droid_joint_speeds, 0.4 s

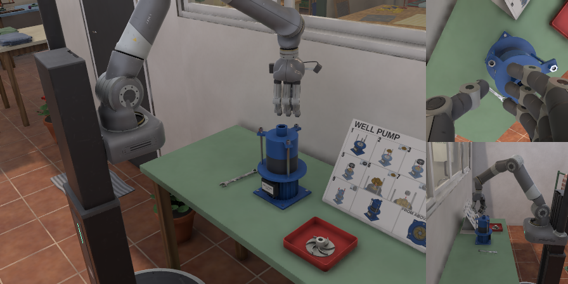R joints -7 30 -39 100 3 68 83, 562 -213 316, 1 -1 -100, -78 -62 0, 23, tips 0 -24 176, 30 22 178, 0 22 178, -30 21 178. Torso joints 840. Camera -329 -1245 891, 44 78 -45, 85 -53 -8

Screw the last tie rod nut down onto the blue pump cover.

[0.22, -0.28, 0.36, 0.27, -0.25, -0.18, -1.49, 0.85, 0.000, 0.000, 0.000, 0.000, 0.000, 0.000, 0.000, 0.000, 0.000, 0.000, 0.000, 0.000, 0.000]
